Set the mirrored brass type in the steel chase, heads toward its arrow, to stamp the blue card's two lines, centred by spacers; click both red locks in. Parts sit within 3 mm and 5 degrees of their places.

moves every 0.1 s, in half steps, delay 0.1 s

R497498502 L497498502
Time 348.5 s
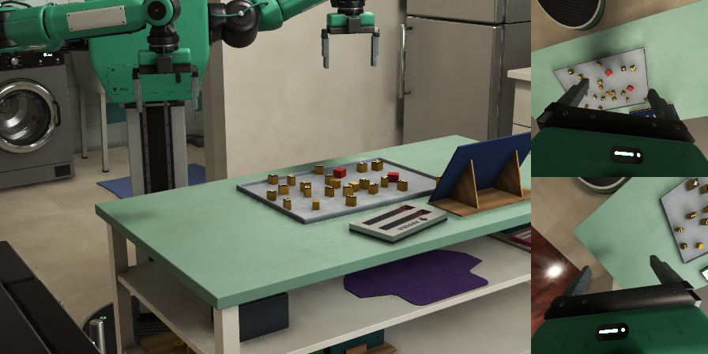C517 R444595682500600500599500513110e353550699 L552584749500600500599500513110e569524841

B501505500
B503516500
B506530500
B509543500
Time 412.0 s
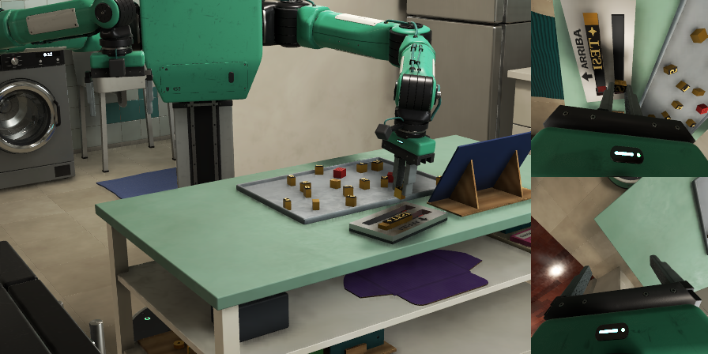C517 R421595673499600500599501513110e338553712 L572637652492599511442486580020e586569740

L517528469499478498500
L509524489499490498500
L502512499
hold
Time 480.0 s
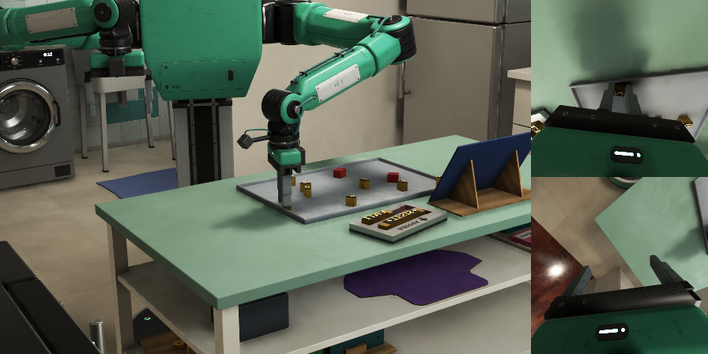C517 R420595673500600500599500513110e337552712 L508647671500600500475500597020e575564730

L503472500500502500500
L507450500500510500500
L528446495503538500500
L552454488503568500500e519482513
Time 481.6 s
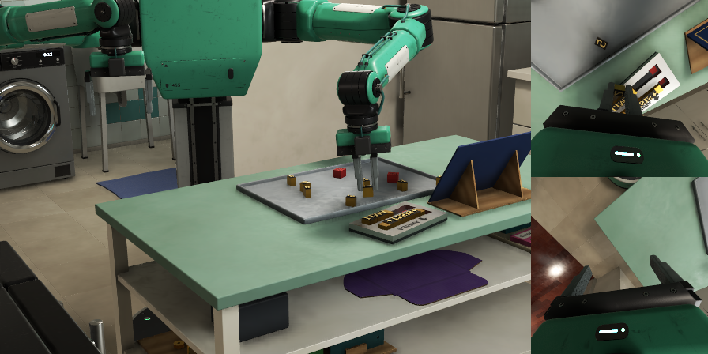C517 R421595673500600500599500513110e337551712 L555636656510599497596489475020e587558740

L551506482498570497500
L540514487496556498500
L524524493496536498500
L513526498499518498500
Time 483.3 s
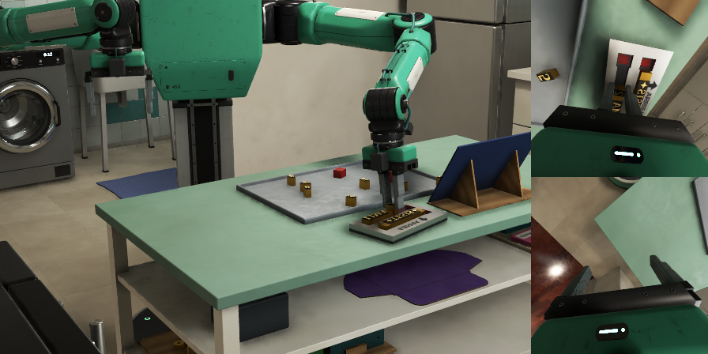C517 R421595673500600500599500513110e337552712 L566644652509599492570488429020e589564743

L497508500511500512500
L494504499507500507500
L494500499
L493498497
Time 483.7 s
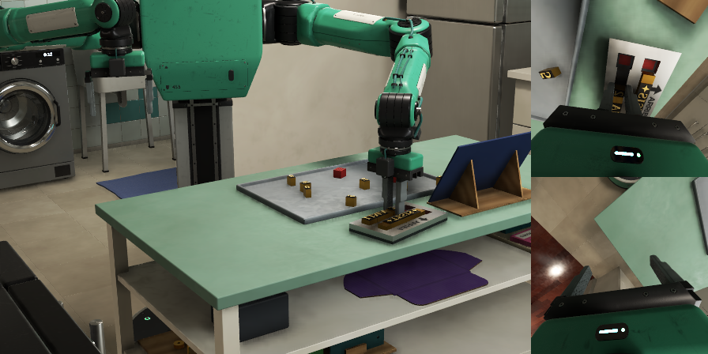C517 R421595673500600500599500513110e337552712 L566647652500600500571500429020e586566740

L493498497
L494498499
hold
hold
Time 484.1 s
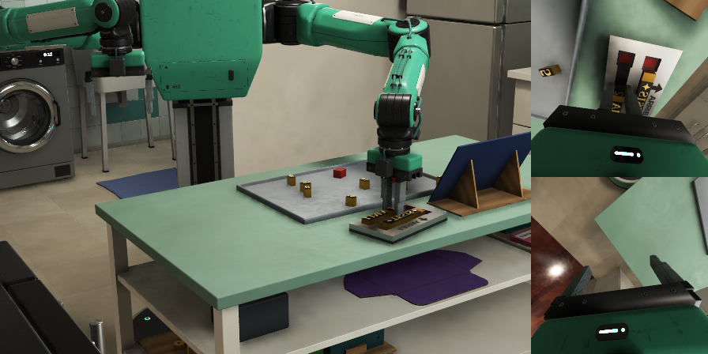C517 R421595673500600500599500513110e337552712 L566647651500600500571500429020e586567739

L496498501500500500512
hold
hold
hold
hold
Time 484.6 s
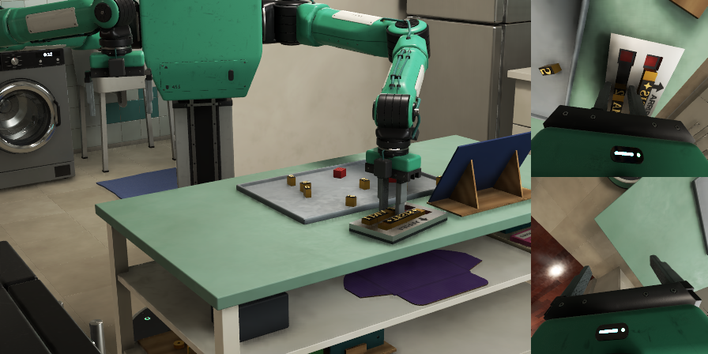C517 R420595673500600500599500513110e337552712 L565647651500600500571500429032e585567739

hold
L500484503
L496456505500496500500
L484442519500474500500
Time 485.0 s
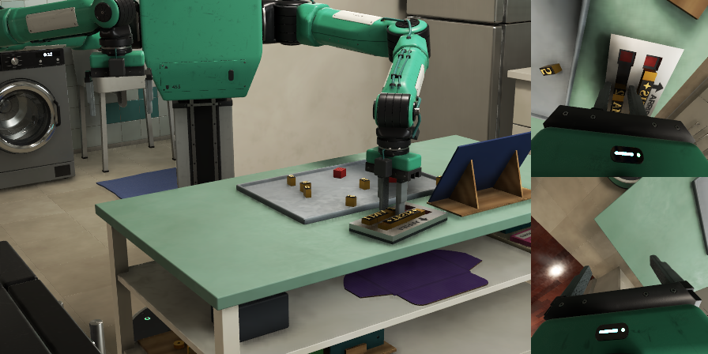C517 R421595673500600500599500513110e337552712 L565646651500600500571500429032e586566739

L465448537500440500500
L452464550500416500500e520476518
L447482554500406500500e516482516
L446494555502404499500e512492514
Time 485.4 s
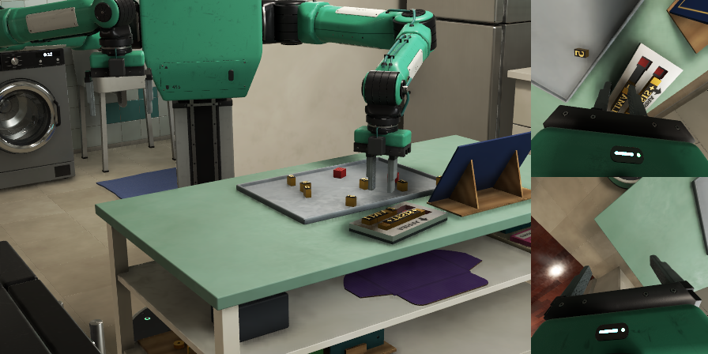C517 R421595673500600500599500513110e337552712 L558635658500600500593500462032e590560744

L444500556502404499500e510498510
L445502558500404500500e508500511
L445500558500404500500e507500507
Re502500499 L446500555501404502500e503498505
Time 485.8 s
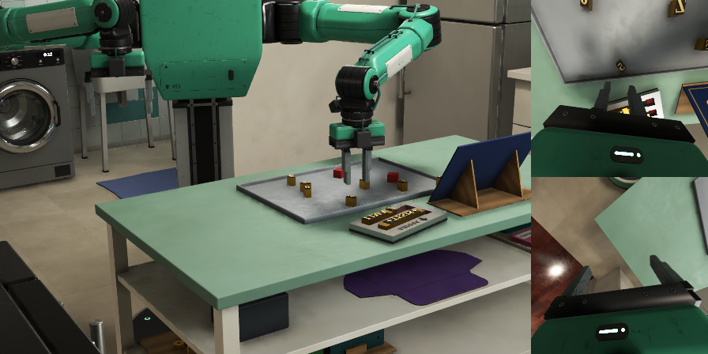C517 R421595673500600500599500513110e337552712 L546635669501600500594500534032e594559748

L444500553501404502500e501496502
L446500555500404500500
L446500555500404500500
L451504551500412500500
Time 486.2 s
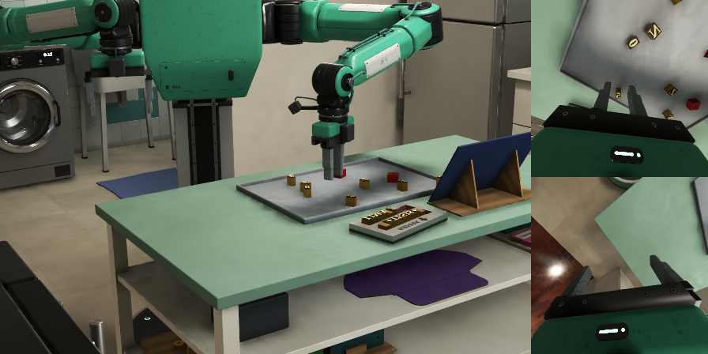C517 R420595673500600500599500513110e337552712 L534635681500600500548500588032e595558749

L456504545500422500500e497504495
L464506535500436500500e494504492
L474512525500454500500e494506492
L484512516500472500500e495506493
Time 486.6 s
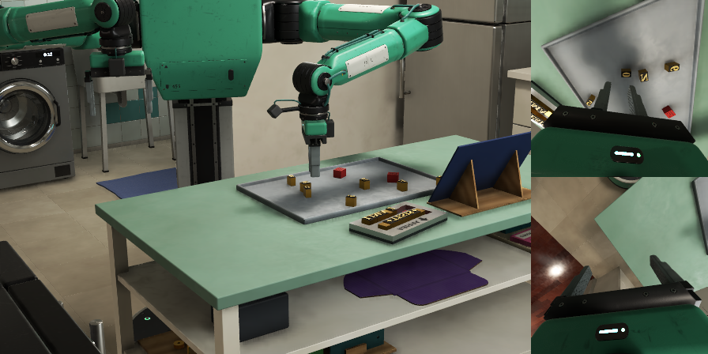C517 R421595673500600500599500513110e337551712 L525636691500600500490500600032e594559749

L493504507
hold
hold
hold
L501512504
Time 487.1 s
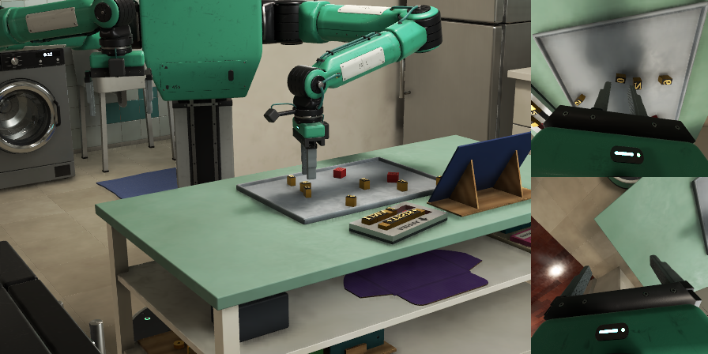C517 R421595673500600500599500513110e337552712 L523638693500600500478500598032e594560748

L501526504
L501532504500498500500
L500532503
L498524501
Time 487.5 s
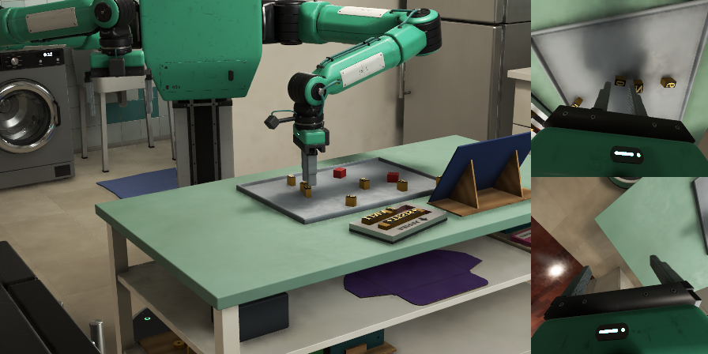C517 R420595673500600500599500513110e337552712 L523643693500600500477500597032e594562748

L500516503
L500506503
hold
hold
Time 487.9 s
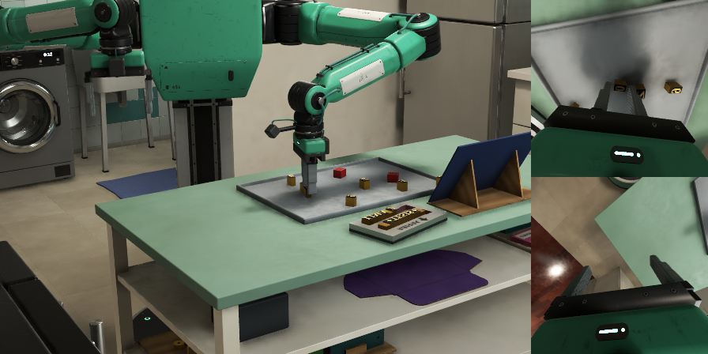C517 R420595673500600500599500513110e337552712 L523647693500600500477500597032e593564747

L501498502498500501468
hold
L500498503500500500500
L498498501
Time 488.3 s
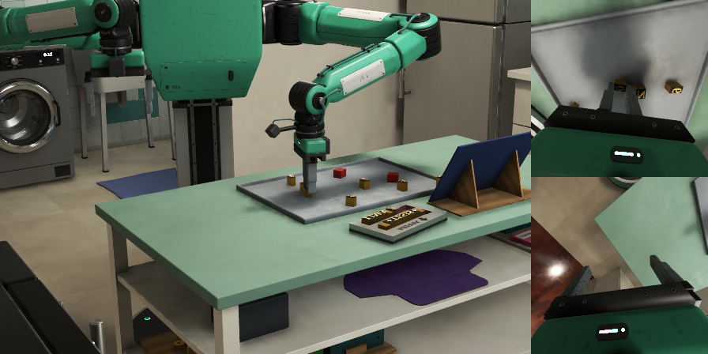C517 R421595673500600500599500513110e337552712 L523647693500600500477500597020e594564748

hold
hold
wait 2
L501486502
L503460500
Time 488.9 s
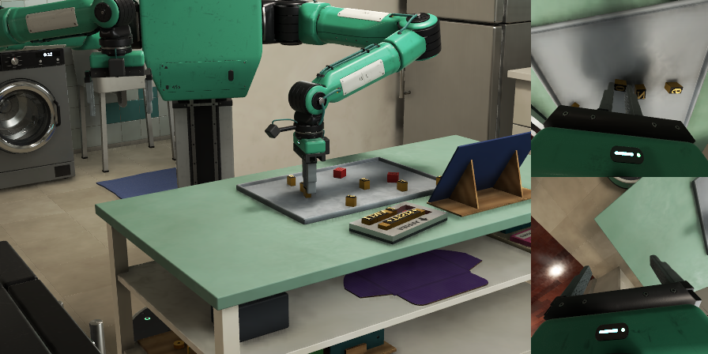C517 R420595673500600500599500513110e337552712 L523647693500600500477500597020e593564748

L521446485503492500500e506472505
L552448459506482501500
L576462437507474503500
L586480428507470503500
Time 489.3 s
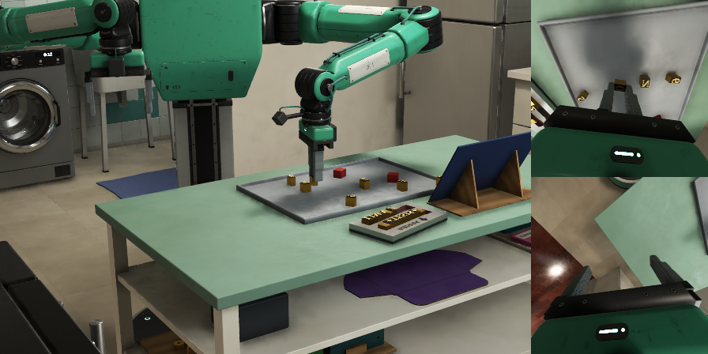C517 R420595673500600500599500513110e337552712 L529638689500600502471498596020e595560749

L591492424507468503500
L593496423505468504500e486502480
L589498426505468504500
L583500427505470504500
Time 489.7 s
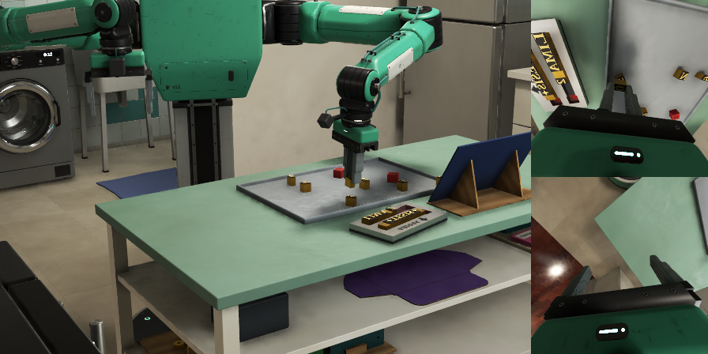C517 R421595673500600500599500513110e337552712 L546636674496600507452492587020e594560748

L573508437504474502500
L561514448502478503500
L543520463501484502500
L522528482500492500500
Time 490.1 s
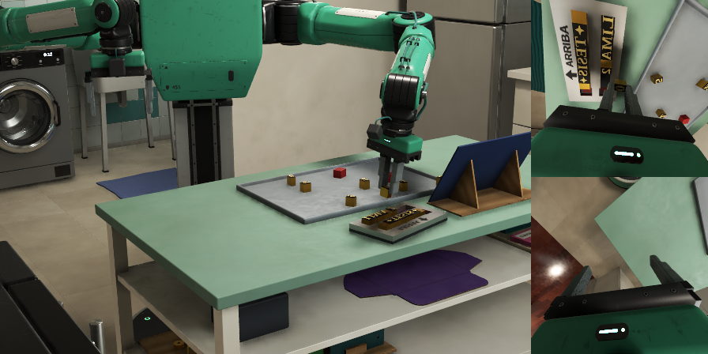C517 R421595673500600500599500513110e337552712 L566637657490599510433486573020e588563742

L507524493
hold
hold
hold
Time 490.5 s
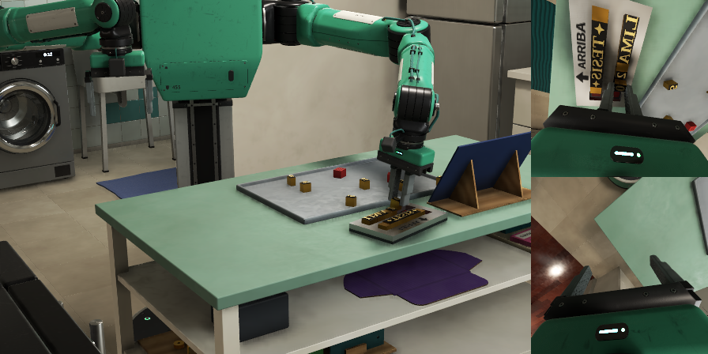C517 R421595673500600500599500513110e337552712 L569642654490599510431486571020e586566739

hold
L500504503
L501510502
L501508502
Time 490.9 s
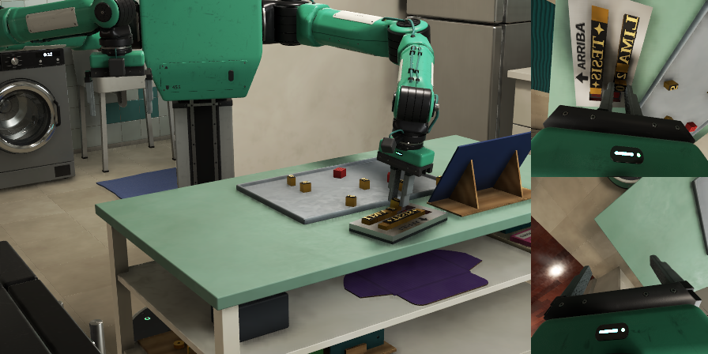C517 R421595673500600500599500513110e337552712 L569643654490599510431486571020e586567739

L500504503500498500500
L501502502
L503500500499500498500
L500502500495500493500
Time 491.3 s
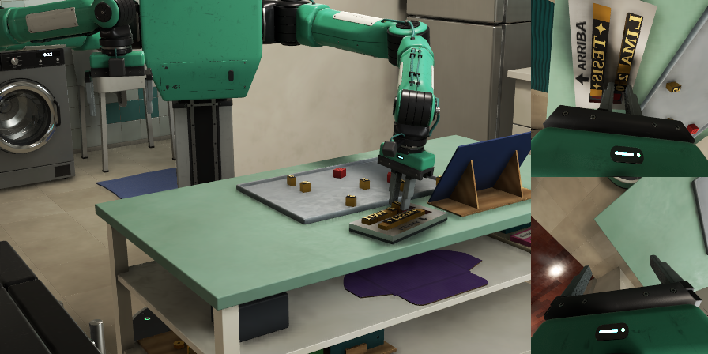C517 R421595673500600500599500513110e337552712 L569644654490599510430486570020e585568739

L498506501489500488500e505490504
L500510503486500488500
L500508503486500488500
L498504501
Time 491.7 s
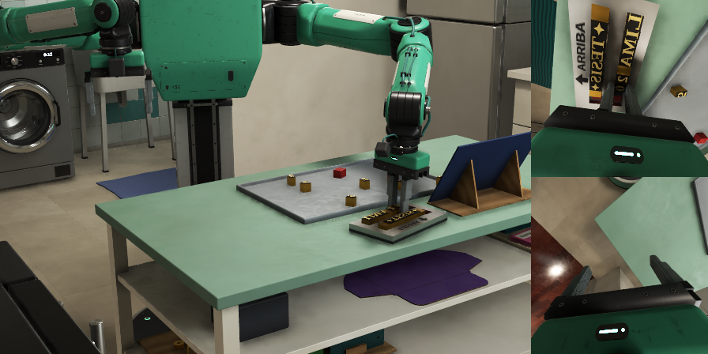C517 R420595673500600500599500513110e337552712 L569646654498600502430497571020e587566741

L496500498
L492500496
hold
L497500500
